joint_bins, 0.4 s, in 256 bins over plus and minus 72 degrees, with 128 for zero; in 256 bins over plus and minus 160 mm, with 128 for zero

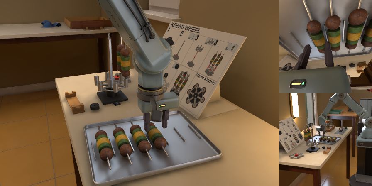R joints 66 40 -15 109 7 39 -97, 170 -476 56, 0 0 -100, 9 100 0, 41. Torso joints 479. Base. Camera -280 -243 390, 83 -37 -42, -41 -91 1

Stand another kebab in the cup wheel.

130 133 130 128 131 122 128 144 128 128 128 128
